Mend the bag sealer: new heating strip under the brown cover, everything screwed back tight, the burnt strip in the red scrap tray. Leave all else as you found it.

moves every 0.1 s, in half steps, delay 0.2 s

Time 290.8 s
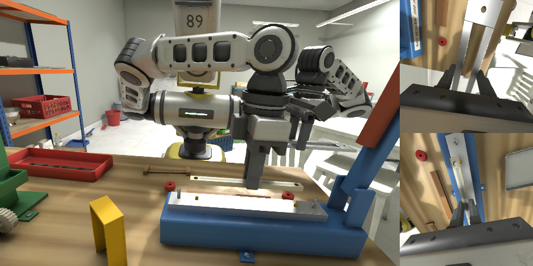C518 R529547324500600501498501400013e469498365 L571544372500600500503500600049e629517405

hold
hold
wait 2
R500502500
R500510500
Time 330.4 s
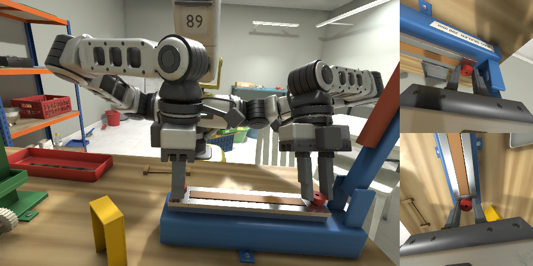C518 R497552324500600499499499400037e435499362 L558551321504590457600500508027e616506385

R498500502500398500500 L502498500500398500500
R498500500500384500500 L504500501500384500500e424456451
R500500500500380500500 L504500501500380500500
R500500500498378500500 L502498502500378500500
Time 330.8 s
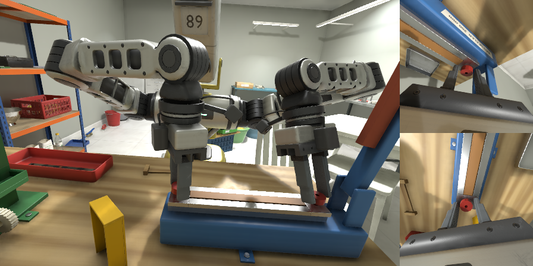C518 R497552324500600500546500411036e434502361 L558551322522591464585500553036e608499379

R500502498498378500500e499514494 L499500504500378500500e433488460
R500500500500382500500 L499500504500382498500
R500498500500388500500 L500500502498390498500
R500500500498408500500 L500502502498410500500
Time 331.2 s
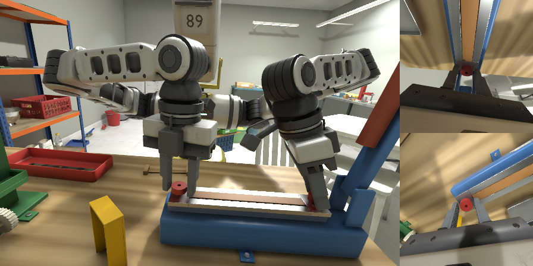C518 R497552324500600500598500480036e433506359 L558551322542591496511500599036e592494369

R500502500498438500464 L500500500500438500464
R500500500500488500500 L500500500500488500500
R500500500502536500500 L500500500500538500500e505490511
R500500500502578502500 L502500498498578500500
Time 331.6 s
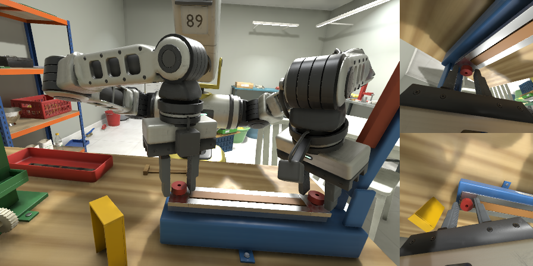C518 R497552324500600500589500545027e433509358 L558551322536591523448500585031e586496364

R500500500502604502500e503480508 L500500498500602500500
R500500500502616500500 L501500496500616500500
R500500500502620500500 L501500496500620500500
R500500500502622500500 L501500496500620500500e571512544
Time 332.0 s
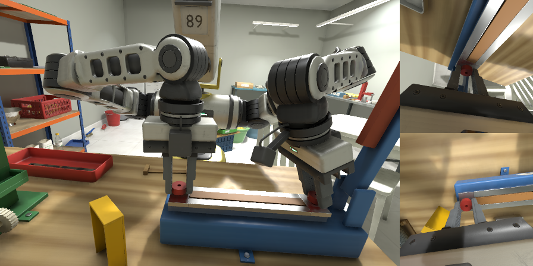C518 R497552324500600500600500498025e434507358 L558551322542591503493500600026e589494368

R500500500502622500500 L501502496500622500500
R500500500502622500500e507476509 L498502498500620500500
R502500500502616500500 L498502498500614500500
R502500500502596500500 L498500498500594500500
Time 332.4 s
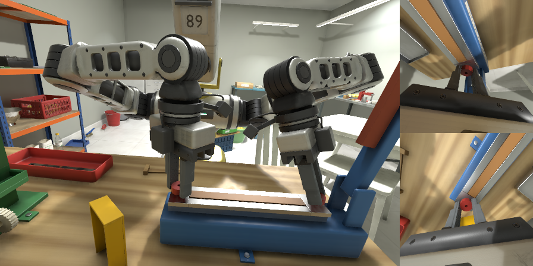C518 R497552324500600499563499422025e434503360 L558551322529591469573500569025e604497376

R502500498502570500500 L498500498502570500500
R502500498502542498500 L498500500502540500500
R500500498 L500500500500518500500
hold
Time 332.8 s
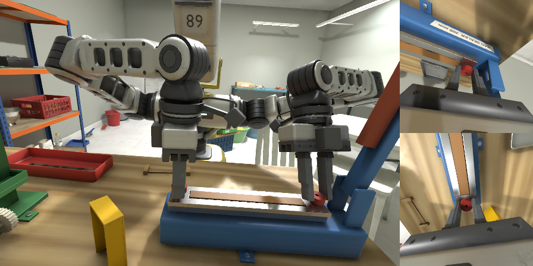C518 R497552324500600500501500400026e435500362 L558551321504591458600500510025e616506384

hold
R498500500500480500518 L500500500500482498511e487482494
R498500500498452500500 L502502500500452500500
R498502500498420500500e499510494 L500500500502420500500
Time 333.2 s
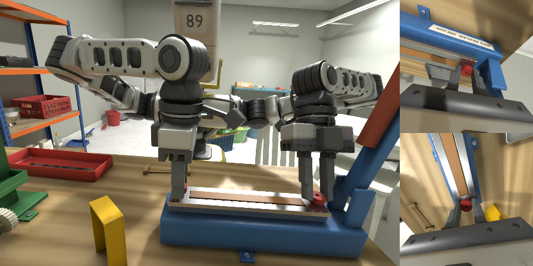C518 R497552324500600500494500400026e435500362 L558551321501590457600500504025e617507385

R500502500500398502500 L502500500502398500500
R500500500500388500500 L502500500500386498500e424456451
R500500500500386500500 L502502502500384500500
R500500500500386500500 L502500502498384500500
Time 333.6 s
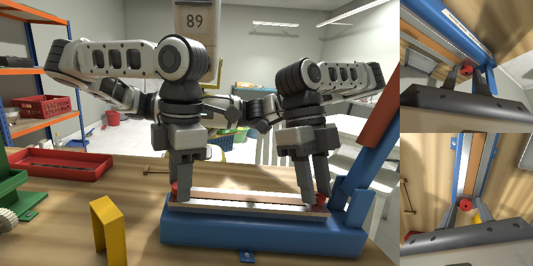C518 R497552324500600500546500411044e434502361 L558551321523591465584500554036e607499378

R502500500498386500500 L502500502500382500500e435488463
R500500500498386500500 L500500502500382500500
R500500500500386500500e501512496 L499498504498388500500
R500502500500386500500 L500500502500408500500
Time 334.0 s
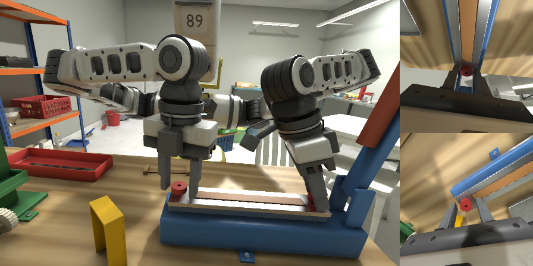C518 R497552324500600500597500476044e434507359 L559551322542591495513500599036e592494369

R502500500500388500500 L500500500500434500500
R500500500498408500500 L500502500500464498500
R498502500498434500500 L500500502498492498464
R494506501500464500500 L500500500498522500500
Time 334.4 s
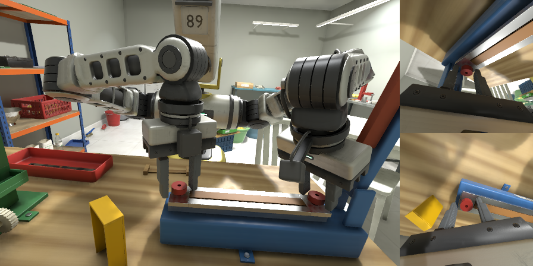C518 R497552324500600500583500556044e433510357 L558551322535591523447499585036e586496365

R490512501 L500500498500550502500e509490511
R492510501 L500500498502582500500
L500500498500606500500
L500500498500618500500
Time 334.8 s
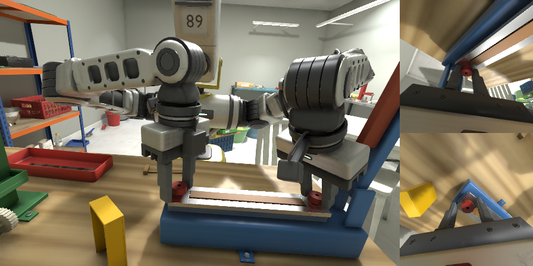C518 R496553324500600500562500579044e432512357 L558551322538591518457500590027e586495365

L501500496500620500500e559502539
L498500498502618500500
L498500498502616500500
L498498498500600500500
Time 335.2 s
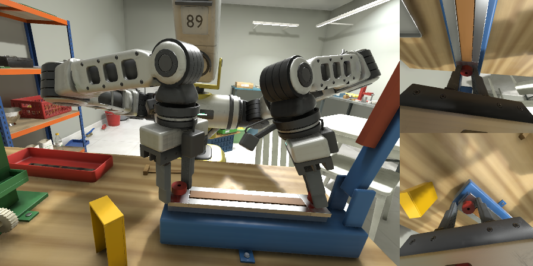C518 R496553324501600500561500579044e432512357 L558551322539591484537500593025e596495372

L498498500500578500500e552524535
L498498502502546500500
hold
hold
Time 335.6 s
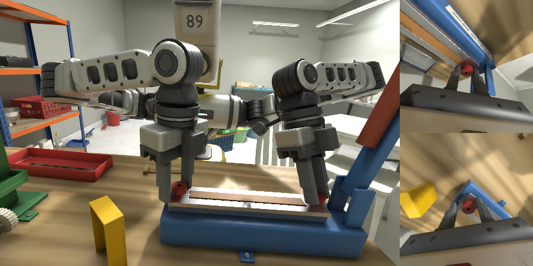C518 R496553324501600500561500579044e432512357 L558551321520590462588501548028e609500380

hold
L500500500500528498500
L498500500500554498500
L498500500500558500500
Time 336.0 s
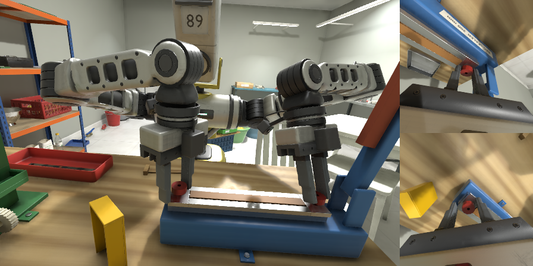C518 R496553324501600500561500579044e432512357 L558551321517591461591500541027e610501381

L500500500500546500500
L500500500500526500500
L500500500500510500500
hold
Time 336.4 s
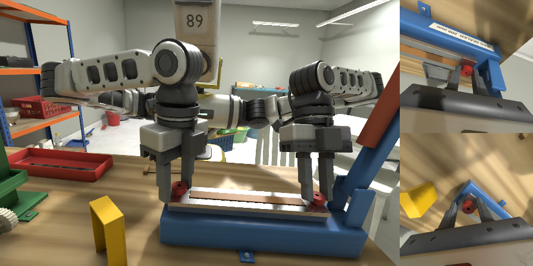C518 R496553324501600500561500579044e432512357 L558551321503591458600500506026e616506385

hold
R504498501500502502492 L500500500500482500511
R508492499500504502500 L500500500500456500500e474472484
R508492499502522500500 L502500500500428500500
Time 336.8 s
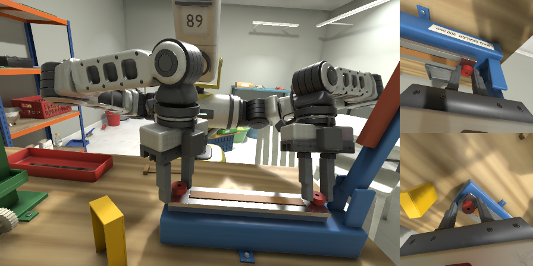C518 R496553324501600500561500579044e432512357 L558551321501590457600500503025e617507385

R504496501502540498500 L502498502500408500500
R500498500500550500500e499486504 L502500502502396500500e430458454
R500498500500548500500 L502500502500394500500
R500500500500530500500 L502500502500394500500
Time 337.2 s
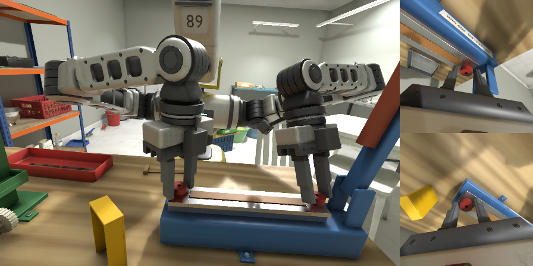C518 R497552324500600500573500569036e434511357 L558551322521591463587500550036e609500379

L500500502500394500500
L500500502500396500500e442492468
R500498500500500500500 L500500502500400500500
L500500502498416500500
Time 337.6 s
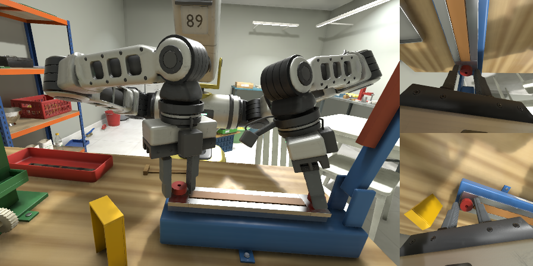C518 R497552324500600500587500550036e433509358 L558551322541591489526500597036e594495370

R502500500500504500464 L500502500498440500500
R500500500500522500500 L504508501500468500500
R500500500500548500500 L506514501
R500500500500582500500 L504510501
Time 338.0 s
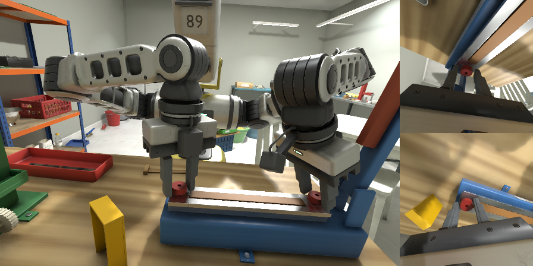C518 R497552324500600500587500549027e434509358 L558551322539591514465500594036e587495366

R500500500500606500500
R500500500502618500500e501478508
R500500500502618500500
R500500500502620500500
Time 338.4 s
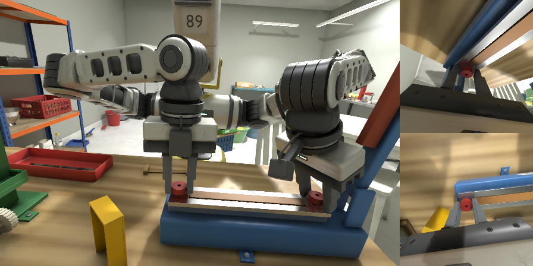C518 R497552324500600499600500498026e434507358 L559552322539591517461500592036e587496365

R500500498500618500500
R500500498500602500500
R500500498500578500500
R500500500500546500500e501488506
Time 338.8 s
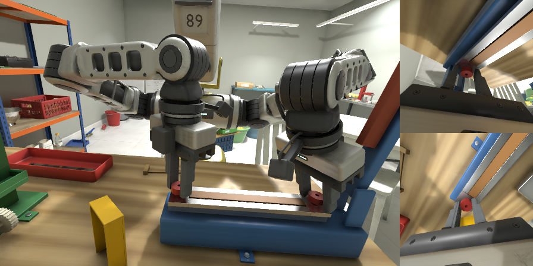C518 R497552324500600500565500424026e434503360 L559552322539591517461500592036e587496365

hold
hold
hold
R502500498500530498500
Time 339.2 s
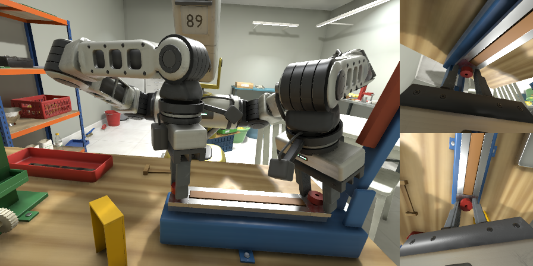C518 R497552324500600500534500406027e434501361 L559552322539591517461500592036e587496365

R502500498500556498500
R500500498500558500500
R500500498500546500500
R500500498500526500500
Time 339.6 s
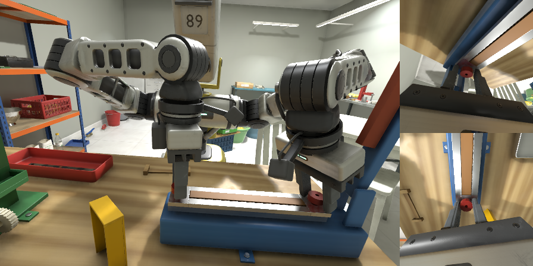C518 R497552324500600500515500401027e434501361 L559552322539591517461500592036e587496365

hold
hold
R500500498500504500515
hold
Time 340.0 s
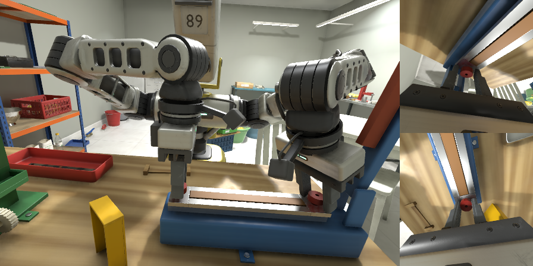C518 R497552324500600500495500400025e435500362 L559552322539591517461500592036e587496365

hold
hold
hold
hold
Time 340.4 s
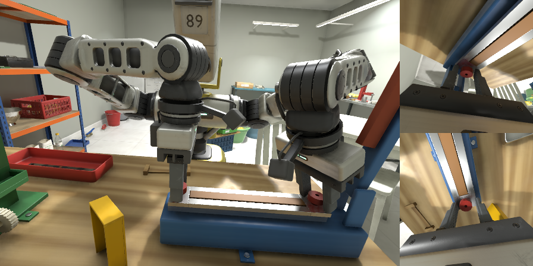C518 R497552324500600500494500400040e435500362 L559552322539591517461500592036e587496365

R500476502 L500480500
R497452506 L497456504
R491444523 L491444523
R482448544e476466527 L484450544e502468527
R474450569 L474450567e505460537
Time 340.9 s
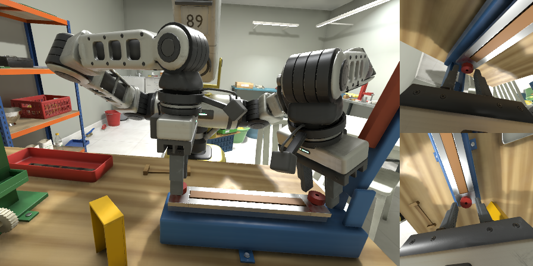C518 R496547324500600500493500400040e435498363 L559548323539591517461500592036e587494366

R470450585 L470448585e501448549
R472456583 L470454583e499452548
R476464567 L476464567
R487480539 L487480539
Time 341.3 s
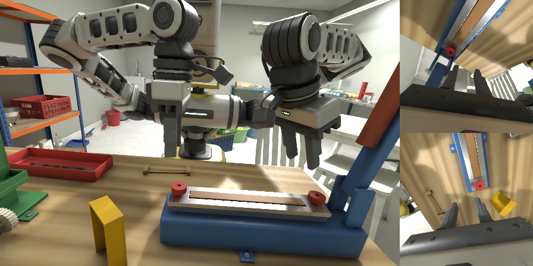C518 R491536338500600499493499400040e427491370 L554537336539591516461500592036e588486374

hold
R500500500
hold
hold
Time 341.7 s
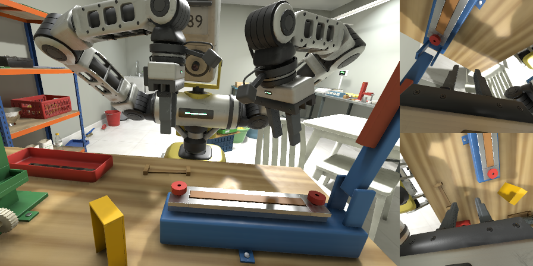C518 R488531347500600499493499400040e422488374 L551532345539591516461500592036e588481379

hold
hold
hold
hold
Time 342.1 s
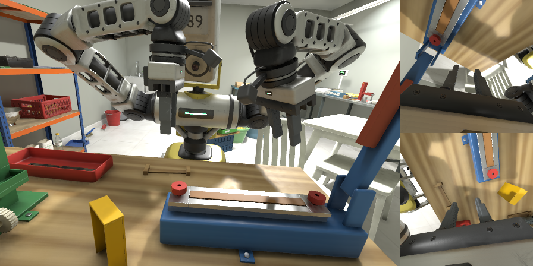C518 R488531347500600500493500400040e422488374 L551532345539591517461500592036e588481379

hold
hold
hold
hold
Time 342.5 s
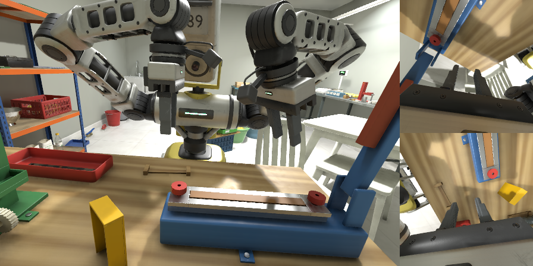C518 R488531347500600500493500400040e422488374 L551532345539591517461500592036e588481379

done
